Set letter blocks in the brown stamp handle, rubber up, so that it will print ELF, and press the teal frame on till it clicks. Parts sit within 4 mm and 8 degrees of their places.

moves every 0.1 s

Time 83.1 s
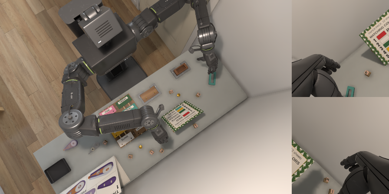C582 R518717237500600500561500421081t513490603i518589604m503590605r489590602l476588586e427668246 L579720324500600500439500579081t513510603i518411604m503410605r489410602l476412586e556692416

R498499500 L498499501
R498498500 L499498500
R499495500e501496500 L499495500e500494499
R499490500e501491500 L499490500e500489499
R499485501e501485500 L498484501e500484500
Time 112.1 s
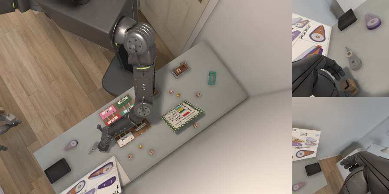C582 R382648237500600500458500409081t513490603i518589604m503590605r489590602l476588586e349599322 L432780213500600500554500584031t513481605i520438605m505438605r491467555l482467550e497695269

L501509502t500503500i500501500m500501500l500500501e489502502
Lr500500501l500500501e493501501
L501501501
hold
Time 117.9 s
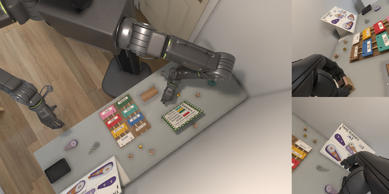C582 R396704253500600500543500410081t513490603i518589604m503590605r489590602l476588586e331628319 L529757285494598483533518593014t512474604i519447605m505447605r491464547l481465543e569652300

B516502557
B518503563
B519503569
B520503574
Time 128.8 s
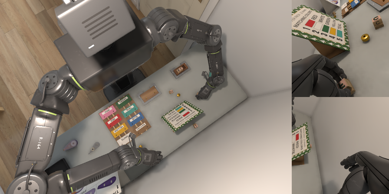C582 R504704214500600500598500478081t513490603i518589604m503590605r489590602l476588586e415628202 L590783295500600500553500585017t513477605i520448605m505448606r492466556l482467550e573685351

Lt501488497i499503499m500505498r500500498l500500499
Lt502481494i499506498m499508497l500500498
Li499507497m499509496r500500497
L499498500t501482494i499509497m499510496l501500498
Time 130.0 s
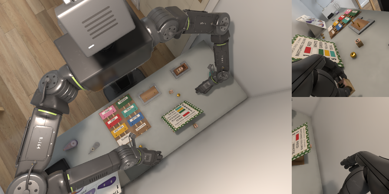C582 R504704214500600500598500478081t513490603i518589604m503590605r489590602l476588586e415628202 L587770302499600498577502564014t513475604i520448605m505449605r492466549l482467544e577674358

L484494532499537504500
L484495532499537504500
L484496531500538504500
L484498531500538504500
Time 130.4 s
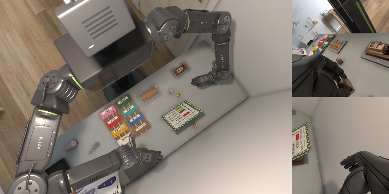C582 R504704214500600500598500478081t513490603i518589604m503590605r489590602l476588586e415628202 L581768314493600498598507520014t513475604i520448605m505449605r492466548l482466543e578672359

L484499531501538504500
L484500531501537504500
L484501531501537503500e503497496
L484502531501537503500e506494492
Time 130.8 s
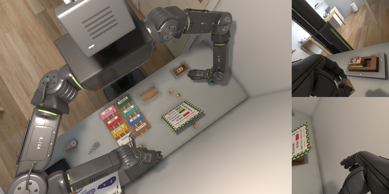C582 R504704214500600500598500478081t513490603i518589604m503590605r489590602l476588586e415628202 L576767324490599502598510481014t513475604i520448605m505449605r492466548l482466543e579672358

L484503531502538503500e507492489
L484504530502537503500e507493488
L484505529503535503500e506496487
L485507527503532503500e504499488
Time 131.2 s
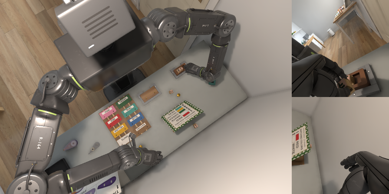C582 R504704214500600500598500478081t513490603i518589604m503590605r489590602l476588586e415628202 L570769336489599509577514437014t513475604i520448605m505449605r492466548l482466543e581669355

L488508522502527502500e503501488
L491508516502520501500
L494505509501512501500
hold
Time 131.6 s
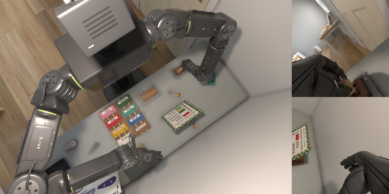C582 R504704214500600500598500478081t513490603i518589604m503590605r489590602l476588586e415628202 L567772342490598514557517420014t513475604i520448605m505449605r492466548l482466543e581670352

L499500501500502500500
hold
hold
L499501502501503501500
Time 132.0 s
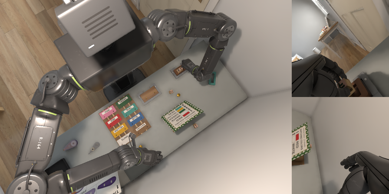C582 R504704214500600500598500478081t513490603i518589604m503590605r489590602l476588586e415628202 L567772342490598514556518419014t513475604i520448605m505449605r492466548l482466543e581670352

L499503503501505502500
L499508503e500505490
L499511501e500506488
L499510500
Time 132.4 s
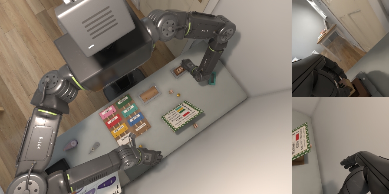C582 R504704214500600500598500478081t513490603i518589604m503590605r489590602l476588586e415628202 L567774343489598516552519417014t513475604i520448605m505449605r492466548l482466543e581671349

L497508499
L497505499
L498505499
L500503499
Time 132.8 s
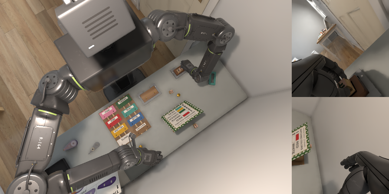C582 R504704214500600500598500478081t513490603i518589604m503590605r489590602l476588586e415628202 L566777343489598516552519417014t513475604i520448605m505449605r492466548l482466543e581673347

L501502498
L500502499497500498500
L499503501495500496500
L497505504491500494500
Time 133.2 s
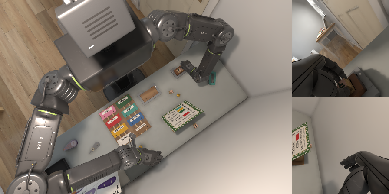C582 R504704214500600500598500478081t513490603i518589604m503590605r489590602l476588586e415628202 L567778342491599513552516416014t513475604i520448605m505449605r492466548l482466543e581673348

L497505505489501493500
L497504505490500494500
L497502503493500496500
L498501502
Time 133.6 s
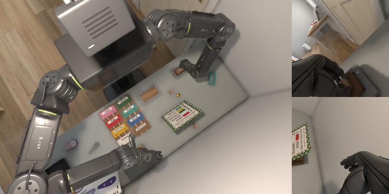C582 R504704214500600500598500478081t513490603i518589604m503590605r489590602l476588586e415628202 L566780343498600502552503415014t513475604i520448605m505449605r492466548l482466543e581671352

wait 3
Lt500491498i499504499m500505499
Lt500501500i500501500m500501500
Li500499500m500499500
Lt500501500i500498500m500498500
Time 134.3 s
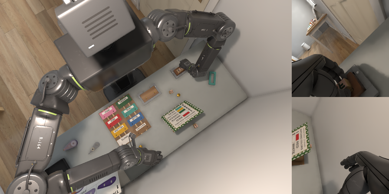C582 R504704214500600500598500478081t513490603i518589604m503590605r489590602l476588586e415628202 L566780343498600501552502415017t513477605i520447605m505448606r492466548l482466543e581671353

Lt500501500i500497500m500497500
Lt500502500i500497500m500497500
Lt500505500i500495500m500494499r500500502l500501502
Lt500503500r500501503l500501504
